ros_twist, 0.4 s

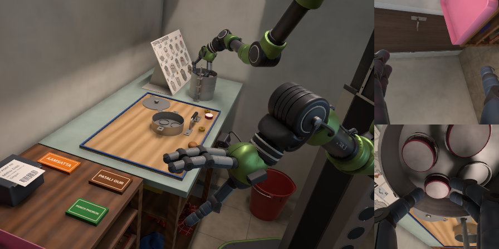R 258 -781 126, 26 8 -96, -68 72 -13, 36, tips 0 -27 145, 12 26 147, -12 26 147. L 565 316 324, 92 19 -34, -33 -6 -94, 126, tips 0 75 145, 12 -74 147, -12 -74 147. Base. Camera 672 670 663, -22 -84 -49, -97 19 12

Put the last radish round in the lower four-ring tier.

right_twist: {linear: {x: 0.001, y: 0.031, z: 0.167}, angular: {x: -0.02, y: 0.03, z: 0.16}}
right_gripper: {position: 0.044}
right_thumb: {thumb_x: 0.000, thumb_y: -0.011, thumb_z: 0.000}
right_index: {index_x: 0.000, index_y: 0.010, index_z: 0.000}
right_middle: {middle_x: 0.000, middle_y: 0.011, middle_z: 0.000}
left_twist: {linear: {x: 0.000, y: 0.000, z: 0.000}, angular: {x: 0.00, y: 0.00, z: 0.00}}
left_gripper: {position: 0.126}
left_thumb: {thumb_x: 0.000, thumb_y: 0.000, thumb_z: 0.000}
left_index: {index_x: 0.000, index_y: 0.000, index_z: 0.000}
left_middle: {middle_x: 0.000, middle_y: 0.000, middle_z: 0.000}
cmd_vel: {linear: {x: 0.000, y: 0.000}, angular: {z: 0.000}}
